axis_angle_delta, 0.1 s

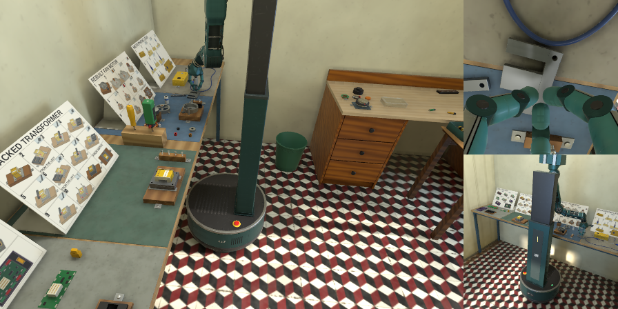R 249 -355 853, 0 0 -100, -95 31 0, 6, tips 0 -12 153, 10 6 153, -10 6 152. Base. Camera -84 1228 1573, 4 -79 -61, -100 -9 4

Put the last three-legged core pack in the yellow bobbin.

position: 3.8 -0.7 -0.7; rotation: 0.00 0.00 1.00 8.5; gripper: 0.6; thumb: 0.0 0.0 0.0; index: -0.1 0.0 0.0; middle: -0.1 0.0 0.0
base: 0.0 0.0 0.0
